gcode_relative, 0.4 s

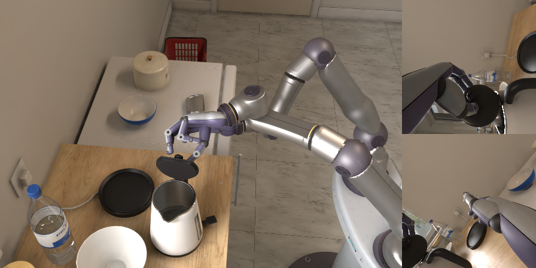R 626 -189 1060, 64 76 5, 77 -64 0, 0, tips 71 105 87, 27 98 126, 5 102 134, -16 96 127. L 682 -26 1189, 50 72 -48, -86 37 -35, 43, tips 16 -24 137, 26 -85 138, 6 -82 137, -11 -29 82. Camera 724 759 2115, -8 -68 -73, -99 12 0

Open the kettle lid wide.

T1 G91 G1 X0.9 Y-0.1 Z-0.9
T2 G91 G1 X0.0 Y0.9 Z-0.1 A0.0 B0.0 C0.0 S41.8
T2 M100 (index) 0.0 3.2 0.1
T2 M100 (middle) 0.0 2.3 0.5
T2 M100 (ring) 0.1 -0.8 2.8
